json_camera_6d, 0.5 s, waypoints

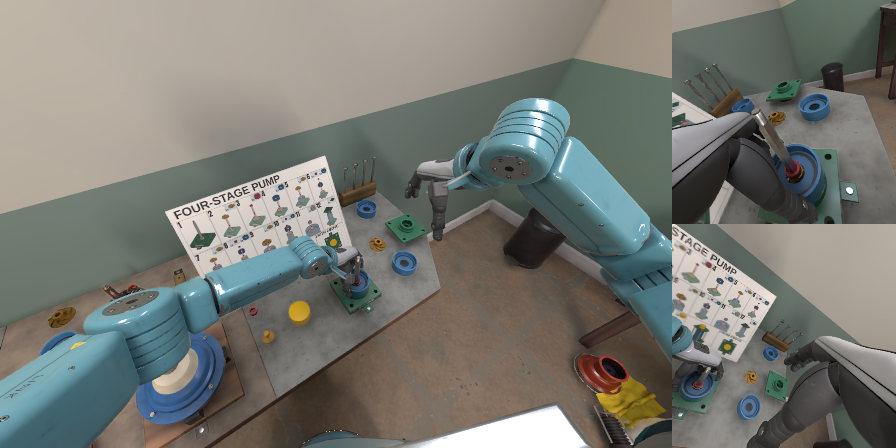R 167 -23 487, 0 70 72, -20 -70 68, 96, tips 15 -12 123, 21 106 124, 4 106 125. L 51 147 695, 30 76 58, -39 65 -65, 59, tips 15 3 125, 15 -97 125, 6 -43 73. Base. Camera 666, 0 -70 -72
{"right": {"position": [0.167, -0.023, 0.487], "rotation": [-0.980, 0.141, -0.139, -0.198, -0.702, 0.684], "gripper": 0.096, "thumb": [0.015, -0.012, 0.123], "index": [0.021, 0.106, 0.124], "middle": [0.004, 0.106, 0.125]}, "left": {"position": [0.051, 0.147, 0.695], "rotation": [0.871, 0.037, -0.489, -0.392, 0.654, -0.648], "gripper": 0.059, "thumb": [0.015, 0.003, 0.125], "index": [0.015, -0.097, 0.125], "middle": [0.006, -0.043, 0.073]}, "base": [0.000, 0.000, 0.000]}

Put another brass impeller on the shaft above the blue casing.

{"right": {"position": [0.167, -0.023, 0.487], "rotation": [-0.980, 0.142, -0.139, -0.198, -0.702, 0.684], "gripper": 0.096, "thumb": [0.015, -0.012, 0.123], "index": [0.021, 0.106, 0.124], "middle": [0.004, 0.106, 0.125]}, "left": {"position": [-0.022, 0.117, 0.657], "rotation": [0.866, 0.034, -0.498, -0.398, 0.650, -0.648], "gripper": 0.043, "thumb": [0.015, -0.008, 0.125], "index": [0.015, -0.085, 0.125], "middle": [0.006, -0.044, 0.074]}, "base": [0.000, 0.000, 0.000]}
